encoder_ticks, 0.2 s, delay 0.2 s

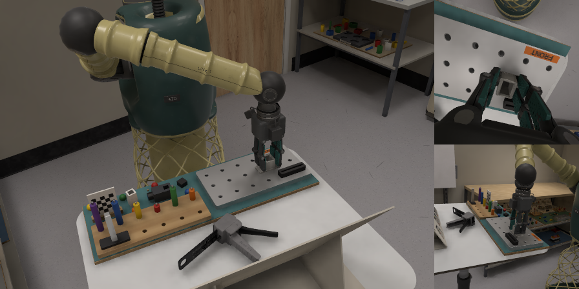R joints 124 1 65 94 -56 -68 -114, 640 240 58, 2 0 -100, -22 97 0, 37. Torso joints 566. Camera 1524 -30 785, -80 11 -59, 18 98 -6
3456,2060,2790,3113,1409,1280,745,37,566

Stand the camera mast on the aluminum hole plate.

3465,2063,2796,3110,1417,1270,741,37,566
